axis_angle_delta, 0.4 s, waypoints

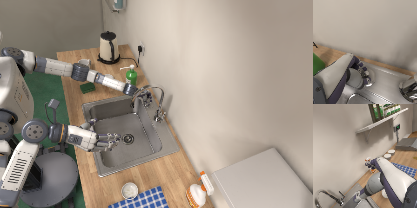R 472 -333 1387, 72 48 -50, 59 -80 8, 96, tips 15 -12 123, 21 106 124, 4 106 125, -13 107 122, -28 104 102. L 809 119 937, 37 -32 -87, -66 -75 0, 13, tips 15 -27 124, 15 -67 125, 6 -44 75, -10 -40 66, -21 -39 59. Base. Camera 454 -742 2032, 28 58 -76, 95 -27 14

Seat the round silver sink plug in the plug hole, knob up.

right position: 0.0 0.0 0.0; index: 0.0 0.0 0.0; ring: 0.0 0.0 0.0
left position: 0.0 0.0 0.0; gripper: 0.0; thumb: 0.0 -0.6 0.0; index: 0.0 0.6 0.0; middle: 0.0 0.0 -0.1; ring: 0.0 0.0 0.0; little: 0.0 0.0 0.0
base: 0.0 0.0 0.0
